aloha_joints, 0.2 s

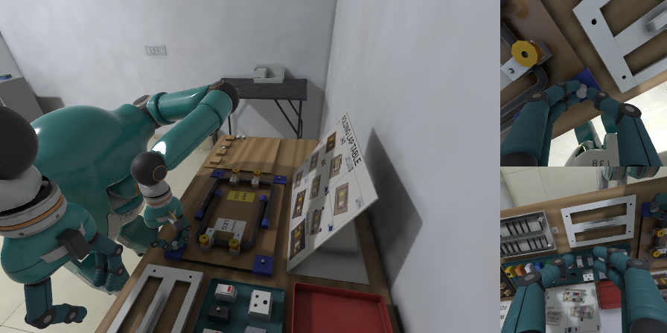R joints 124 101 -60 111 117 -111 -43, 409 -346 238, 1 0 -100, 1 100 0, 28, tips 0 -23 146, 12 22 146, -12 22 147. L joints 136 25 -86 105 -77 77 -15, 346 -109 46, 1 0 -100, -53 -85 0, 7, tips 0 12 145, 12 -12 146, -12 -12 147. Torso joints 349. Base. Camera 682 -458 563, -26 79 -55, 96 29 -4
[2.368, 0.439, -1.508, 1.835, -1.338, 1.340, -0.262, 0.06, 0.000, 0.012, 0.145, 0.012, -0.012, 0.146, -0.012, -0.012, 0.147, 2.156, 1.761, -1.049, 1.942, 2.040, -1.945, -0.755, 0.22, 0.000, -0.023, 0.146, 0.012, 0.022, 0.146, -0.012, 0.022, 0.147, 0.349, 0.000, 0.000, 0.000]

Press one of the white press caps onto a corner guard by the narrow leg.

[2.356, 0.433, -1.519, 1.838, -1.354, 1.329, -0.257, 0.00, 0.000, -0.006, 0.135, 0.012, 0.002, 0.140, -0.012, 0.004, 0.140, 2.156, 1.761, -1.049, 1.942, 2.040, -1.945, -0.755, 0.22, 0.000, -0.023, 0.146, 0.012, 0.022, 0.146, -0.012, 0.022, 0.147, 0.349, 0.000, 0.000, 0.000]
